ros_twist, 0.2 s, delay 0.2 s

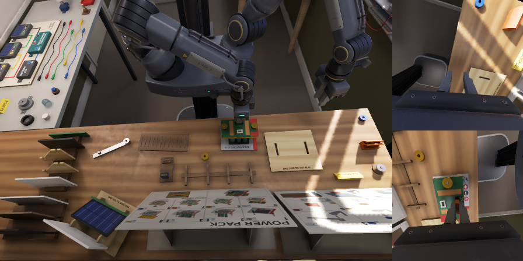R 353 158 963, 0 1 -100, -100 3 0, 8. L 303 450 982, 0 0 -100, 99 17 0, 27. Base. Camera 787 77 1659, -49 -10 -87, 0 99 -11

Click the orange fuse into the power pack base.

right_twist: {linear: {x: 0.000, y: 0.001, z: -0.014}, angular: {x: 0.00, y: 0.00, z: 0.00}}
right_gripper: {position: 0.000}
left_twist: {linear: {x: 0.000, y: 0.000, z: 0.000}, angular: {x: 0.00, y: 0.00, z: 0.00}}
left_gripper: {position: 0.027}
cmd_vel: {linear: {x: 0.000, y: 0.000}, angular: {z: 0.00}}
